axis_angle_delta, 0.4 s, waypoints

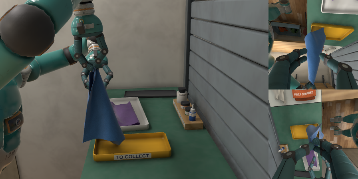R 434 -52 309, 9 -1 -100, -99 6 -9, 0, tips 0 -5 143, 12 6 145, -12 6 145. L 430 95 203, 2 -76 -65, 100 3 0, 32, tips 0 25 145, 12 -24 147, -12 -24 146. Base. Camera 497 -819 477, 7 95 -31, 100 -8 -3

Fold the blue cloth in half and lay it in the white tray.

right position: 0.0 -0.1 3.0; rotation: 0.13 0.02 -0.99 2.5; thumb: 0.0 0.9 -0.4; index: 0.0 -0.8 -0.3; middle: 0.0 -0.8 -0.3
left position: 0.2 -0.7 -0.3; rotation: -0.66 0.22 -0.71 1.4; gripper: 3.2; thumb: 0.0 0.0 0.0; index: 0.0 -0.1 0.0; middle: 0.0 0.0 0.0
base: 0.0 0.0 0.0
